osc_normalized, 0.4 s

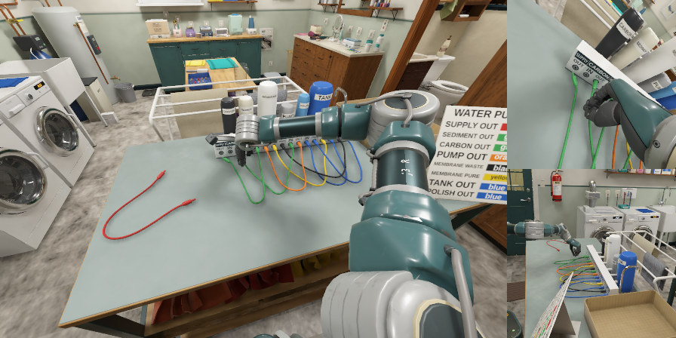R 571 -327 916, 0 0 -100, 89 -46 0, 0, tips 15 41 124, 24 51 126, 6 51 125, -10 40 65, -21 40 59. Base. Head -36 43. Camera 120 -54 1375, 59 -43 -68, -59 -81 0

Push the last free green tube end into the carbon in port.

[0.004, 0.019, -0.251, -0.005, -0.008, 0.048, 0.99, -0.001, -0.008, -0.001, 0.000, 0.012, 0.001, 0.001, 0.003, -0.002, 0.001, -0.001, -0.030, 0.005, 0.007, -0.021, 0.000, 0.000, 0.000, 0.000, 0.000]
